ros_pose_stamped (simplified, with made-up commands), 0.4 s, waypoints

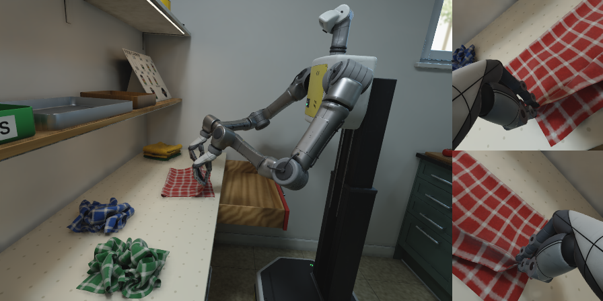R 648 -210 871, -20 -4 -98, 96 20 -21, 0, tips 18 45 134, 26 55 136, 5 53 136, -12 51 131. L 580 71 872, -17 -1 -99, -98 -7 17, 0, tips 18 -49 133, 27 -57 136, 5 -54 135, -11 -52 132. Base. Camera 472 1138 1313, 2 -97 -26, -100 -4 7
right_pose: {position: {x: 0.6483, y: -0.2101, z: 0.8709}, orientation: {x: -0.627, y: -0.772, z: 0.079, w: 0.067}}
right_gripper: {position: 0.0000}
right_thumb: {thumb_x: 0.0176, thumb_y: 0.0450, thumb_z: 0.1339}
right_index: {index_x: 0.0263, index_y: 0.0550, index_z: 0.1360}
right_middle: {middle_x: 0.0048, middle_y: 0.0530, middle_z: 0.1361}
right_ring: {ring_x: -0.0115, ring_y: 0.0513, ring_z: 0.1314}
left_pose: {position: {x: 0.5805, y: 0.0713, z: 0.8717}, orientation: {x: 0.728, y: -0.681, z: -0.058, w: 0.063}}
left_gripper: {position: 0.0000}
left_thumb: {thumb_x: 0.0185, thumb_y: -0.0494, thumb_z: 0.1328}
left_index: {index_x: 0.0272, index_y: -0.0575, index_z: 0.1361}
left_middle: {middle_x: 0.0047, middle_y: -0.0536, middle_z: 0.1347}
left_ring: {ring_x: -0.0114, ring_y: -0.0516, ring_z: 0.1316}
base: {forward: 0.0000, left: 0.0000, turn_left: 0.000}

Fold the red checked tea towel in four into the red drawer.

right_pose: {position: {x: 0.6452, y: -0.2105, z: 0.8668}, orientation: {x: -0.627, y: -0.772, z: 0.079, w: 0.066}}
right_thumb: {thumb_x: 0.0225, thumb_y: 0.0822, thumb_z: 0.1131}
right_index: {index_x: 0.0183, index_y: 0.0306, index_z: 0.1238}
right_middle: {middle_x: 0.0053, middle_y: 0.0402, middle_z: 0.1290}
right_ring: {ring_x: -0.0115, ring_y: 0.0515, ring_z: 0.1315}
left_pose: {position: {x: 0.5774, y: 0.0714, z: 0.8678}, orientation: {x: 0.728, y: -0.681, z: -0.058, w: 0.063}}
left_gripper: {position: 0.0003}
left_thumb: {thumb_x: 0.0225, thumb_y: -0.0823, thumb_z: 0.1138}
left_index: {index_x: 0.0196, index_y: -0.0344, index_z: 0.1249}
left_middle: {middle_x: 0.0053, middle_y: -0.0441, middle_z: 0.1294}
